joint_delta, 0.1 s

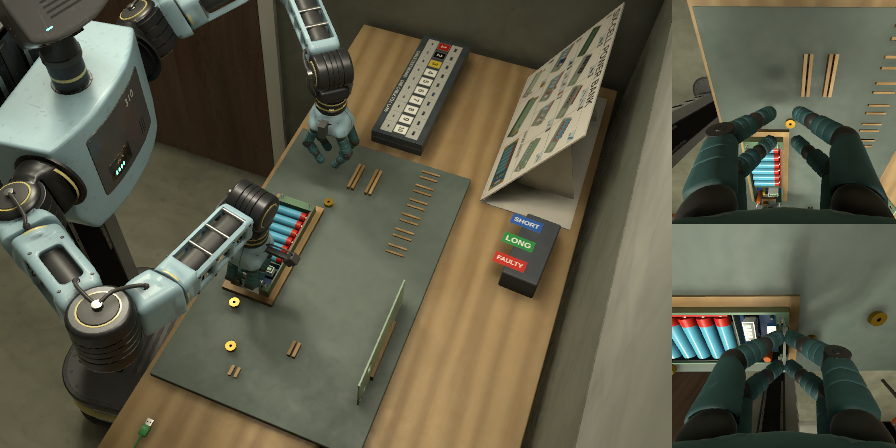R joints 99 43 -101 117 -79 84 -9, 378 -116 72, -13 2 -99, -14 -99 0, 0, tips 19 -6 131, 19 8 131, -19 7 130, -19 -7 130. L joints 113 45 -110 106 -76 83 48, 460 171 120, 0 0 -100, 99 -15 0, 15, tips 19 16 131, 19 -16 131, -19 -16 131, -19 16 131. Torso joints 632. Base. Camera 716 -782 1199, -15 58 -80, 97 25 0

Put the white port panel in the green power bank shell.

R496498498495496497497500t500511495i500483491m500486493r500514493 L500500500500500500500499i500500500m500500500r500500500
